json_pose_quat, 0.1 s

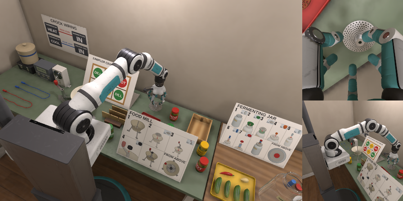R 692 -201 877, 0 0 -100, 96 -27 0, 65, tips 0 -40 147, 38 -13 146, 24 33 147, -24 33 146, -38 -13 147. Base. Camera -347 -399 1924, 69 16 -71, 32 -94 10
{"arm": {"position": [0.692, -0.201, 0.877], "rotation": [0.001, -0.797, -0.604, 0.001], "gripper": 0.065, "thumb": [0.000, -0.040, 0.147], "index": [0.038, -0.013, 0.146], "middle": [0.024, 0.033, 0.147], "ring": [-0.024, 0.033, 0.146], "little": [-0.038, -0.013, 0.147]}, "base": [0.000, 0.000, 0.000]}

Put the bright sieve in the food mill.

{"arm": {"position": [0.702, -0.201, 0.867], "rotation": [0.002, -0.765, -0.645, 0.001], "gripper": 0.066, "index": [0.038, -0.013, 0.147], "middle": [0.024, 0.033, 0.146], "little": [-0.038, -0.012, 0.146]}}
